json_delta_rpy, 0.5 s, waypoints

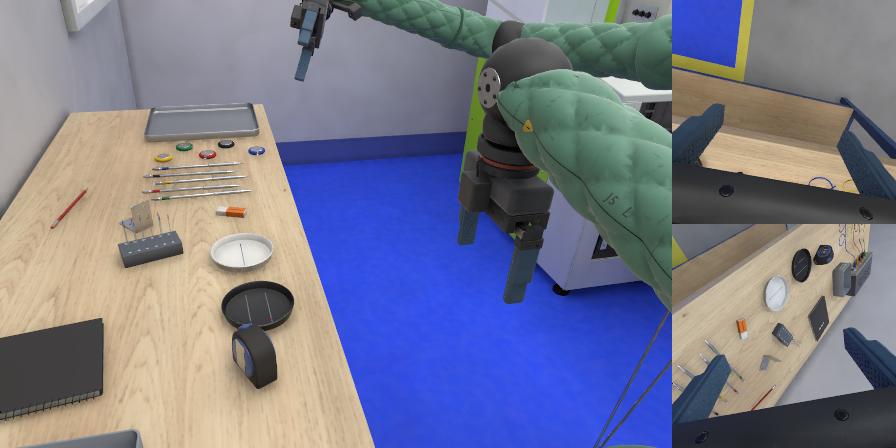R 760 -616 294, 36 68 -64, 4 67 74, 110. L 642 10 197, 0 0 -100, 0 100 0, 110. Camera 936 464 541, -20 -84 -51, -98 22 2

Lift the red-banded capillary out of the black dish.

{"right": {"position": {"x": 166.7, "y": 29.2, "z": -84.2}, "rotation": {"roll": -14.8, "pitch": -1.5, "yaw": 1.8}}, "left": {"position": {"x": -0.2, "y": -0.2, "z": 0.1}, "rotation": {"roll": -0.1, "pitch": -0.1, "yaw": 0.0}}}
